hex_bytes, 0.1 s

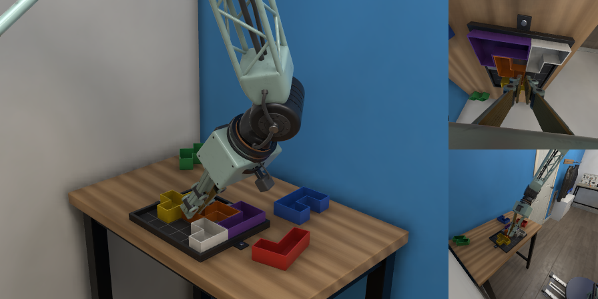R -63 557 1070, -45 77 45, -72 -1 -70, 10. Camera 607, 0 37 93, 100 0 0

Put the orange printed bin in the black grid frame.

800800800800800800E2E
